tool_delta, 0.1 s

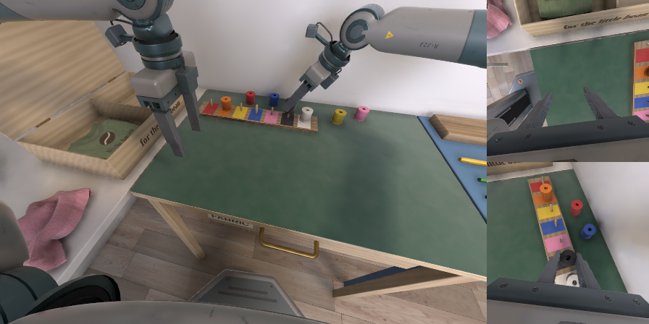R 159 329 540, -36 88 29, 63 0 78, 37. L -130 280 314, 0 100 0, 24 0 97, 80. Base. Camera 1193, 0 76 65, 100 0 0

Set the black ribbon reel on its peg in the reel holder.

R495500510500500500496 L500500500500500500500 B500500500
